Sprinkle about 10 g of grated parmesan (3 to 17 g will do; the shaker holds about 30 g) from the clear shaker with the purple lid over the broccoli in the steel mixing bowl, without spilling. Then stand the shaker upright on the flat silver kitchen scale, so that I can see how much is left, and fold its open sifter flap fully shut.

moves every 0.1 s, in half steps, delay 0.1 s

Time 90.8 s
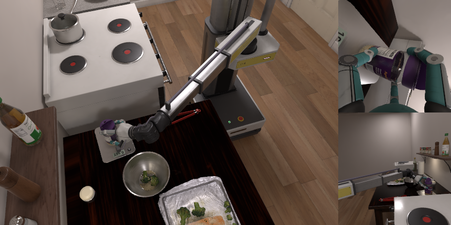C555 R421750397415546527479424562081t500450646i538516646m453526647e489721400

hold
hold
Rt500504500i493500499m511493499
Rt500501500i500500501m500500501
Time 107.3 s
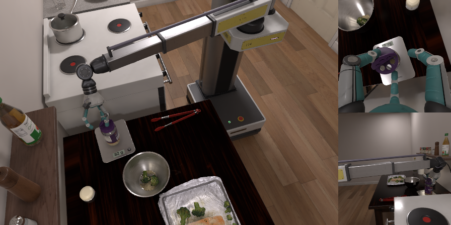C555 R413734401515580442415541534066t500458647i536520647m465520647e426685449

R500500504t500506500i495498500m505497500
R502502505t500506500i495498500m505497500
R501502507502500501500t500503499i496498499m503498499
R499502506t500508498i491495497m509495497
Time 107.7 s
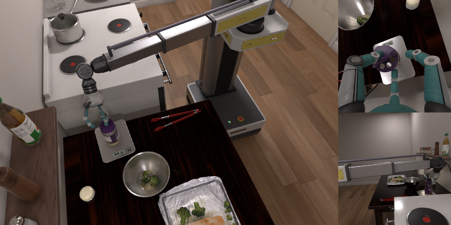C555 R413734402515580442415541534053t500465647i530518647m470517647e426685450

R500502504502500501500t500510497i488493496m512493496
R500502504502500501500t500512497i486491495m515492495
R502504505504500502500t500497501i503501502m496502502
R500502504i504502503
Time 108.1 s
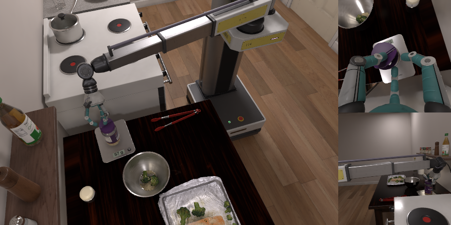C555 R413735403515581444415540535031t500474644i519511643m481511644e426685450

R500502504503500499500t500497502i504503503m496502503
Rt500507499i494497498m507495498
Rt500509498i492495497m511494496
R499498502497500501500t500500501i502501501m499501501
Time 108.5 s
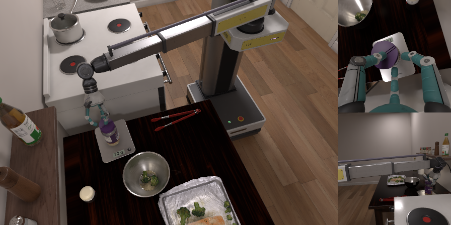C555 R413735404515582445415539536036t500472646i521512646m478513646e426685450

R496496503496500500500t500497501i505503502m496503502
R493490505492500498500m494503502
R489488508490500497500t500497500i504503501m495502501
R487488514490500497500t500497500i504502500m496502500
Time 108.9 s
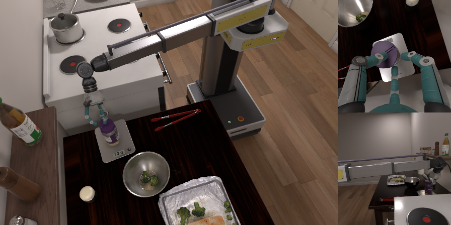C555 R412734405515580442415541534036t500473646i522513646m478513646e425685453

R488490516492500498500
R492494512i502501500
hold
hold
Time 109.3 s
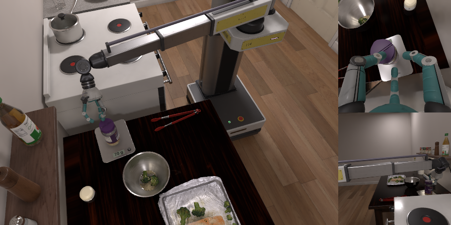C555 R410732408516577439416543532043t500470646i525515646m475515646e423685456

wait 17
R501502503502500501500
R503504504504500500500
R503506504506500501500
R502508501506500501500
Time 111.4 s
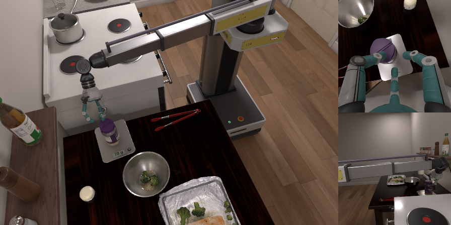C555 R410733408516578440416543533043t500470646i526515646m474515646e423685456

R500508500505500503500
R500508500505500503500
R500508500508500502500
R500508500508500502500
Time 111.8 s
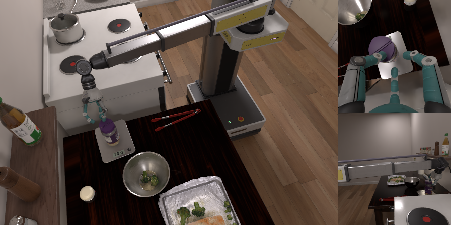C555 R410734408515581443415540535043t500470646i526515646m474515646e424685455

R500508500508500502500
R500508500506500501500
R500508500508500502500
R501510498507500503500
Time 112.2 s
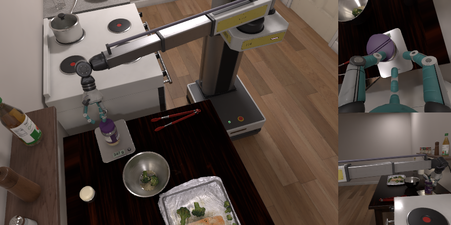C555 R410736409514583447415538537044t500470646i526515646m474515646e424685453

R501512498509498504500
R498502499498500499500t500502501
hold
Rt500503501
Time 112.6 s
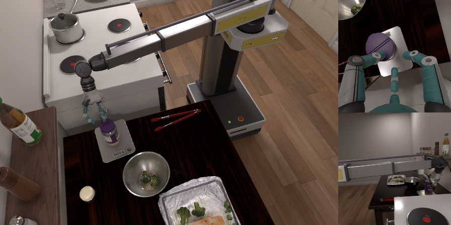C555 R410736409515584448415538537044t500468646i526515646m474515646e423685452

Rt500504500
hold
Rt500503500
hold
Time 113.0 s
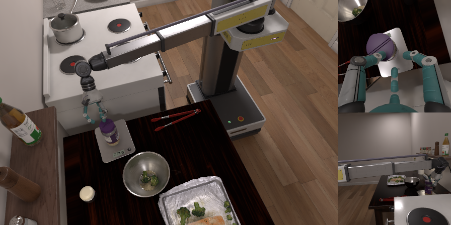C555 R410736409515583447416539537044t500469647i526515646m474515646e423685453

hold
Rt500503499
R499504497
hold
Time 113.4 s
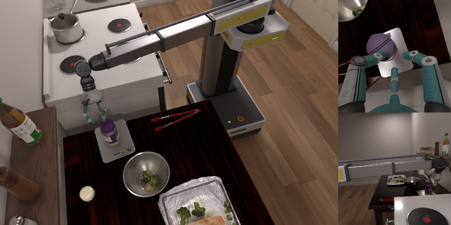C555 R410736409515583447416539537044t500469647i526515646m474515646e423685453

Rt500504499
hold
hold
R499502497
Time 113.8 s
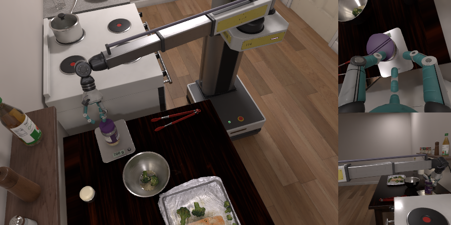C555 R410736409515583447415539537044t500470647i526515646m474515646e423685453

R499496497e504492497
R499482497e504478497
R501462498e503464499
R502446501t500499500e501452503
